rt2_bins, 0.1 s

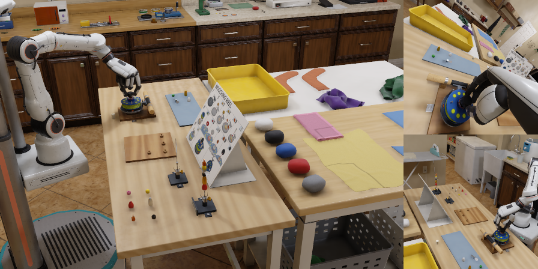R 494 79 123, 0 -2 -100, 74 -67 2, 16, tips 12 48 175, 34 91 178, 8 80 174, -14 60 80, -31 59 72. Base. Camera -267 -1876 999, 46 75 -48, 85 -53 -2

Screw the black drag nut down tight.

0 128 128 128 128 128 128 254 126 123 132 129 131 130 128 128 128 128 128 128 128 128 128 128 128 128
